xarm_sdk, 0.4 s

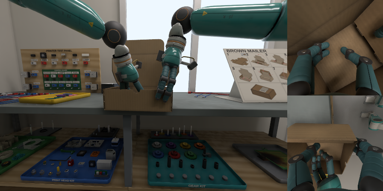R 548 -40 853, 0 28 -96, -100 -1 0, 79, tips 0 -48 145, 12 48 147, -12 48 147. L 619 52 823, 43 -21 -88, -62 -78 -12, 28, tips 0 23 145, 12 -23 146, -12 -22 147. Base. Head 2 8. Camera 178 4 898, 99 3 -14, 3 -100 0
right.set_servo_cartesian([547.7, -40.0, 853.1, -179.8, 16.3, -89.2])
right.set_gripper_position(533)
right.move_thumb(0.0, -48.2, 145.5)
right.move_index(11.5, 47.9, 147.0)
right.move_middle(-11.5, 48.0, 146.6)
left.set_servo_cartesian([618.9, 52.0, 822.7, -172.4, -27.6, -42.2])
left.set_gripper_position(189)
left.move_thumb(0.0, 22.8, 145.2)
left.move_index(11.5, -22.6, 146.4)
left.move_middle(-11.5, -22.2, 146.7)
base.move(0.0, 0.0, 0.0)
head.move(2.0, 8.0)

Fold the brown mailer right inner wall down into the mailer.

right.set_servo_cartesian([533.1, -58.4, 840.2, -171.3, 9.3, -68.3])
right.set_gripper_position(555)
right.move_thumb(0.0, -52.3, 145.5)
right.move_index(11.5, 50.8, 146.9)
right.move_middle(-11.5, 50.6, 146.7)
left.set_servo_cartesian([619.5, 53.9, 807.4, -172.0, -26.6, -42.2])
left.set_gripper_position(271)
left.move_thumb(0.0, 33.2, 148.1)
left.move_index(11.5, -22.9, 146.5)
left.move_middle(-11.5, -25.3, 147.8)
base.move(0.0, -0.1, 0.0)
head.move(1.9, 8.0)
